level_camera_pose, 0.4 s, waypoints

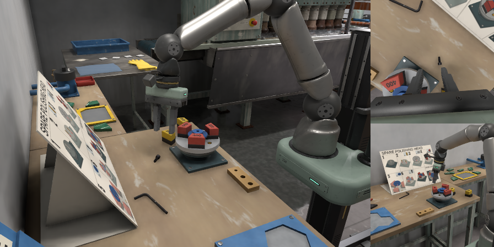R -58 361 767, -7 99 -16, -92 0 40, 38. Base. Camera 471, 0 41 91, 100 -1 0
R485590442493599484408500540038 B500500500

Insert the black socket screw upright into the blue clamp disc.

R478602440500600500407500537038
